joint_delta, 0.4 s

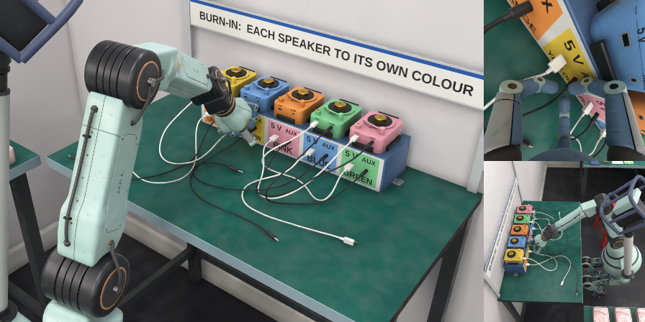R joints -13 5 105 -34 21 102, 601 86 46, 64 -2 -77, 35 -88 31, 19, tips 0 -19 132, 14 8 132, -15 9 133. Torso joints 11. Base. Camera -481 -704 828, 67 50 -54, 60 -80 1

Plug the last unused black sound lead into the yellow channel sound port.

R495472507536529465504t500500501i505503503m500500500
